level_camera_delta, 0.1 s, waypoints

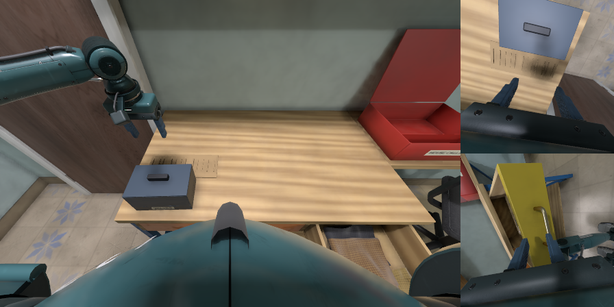R 435 547 -187, -1 57 82, -3 82 -57, 35. L -239 322 363, 0 99 10, -100 0 0, 73. Base. Head 0 49. Camera 1297, 0 75 66, 100 0 0

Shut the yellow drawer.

R493525486504500499500 L500500500500501500500 B500500500 E504497
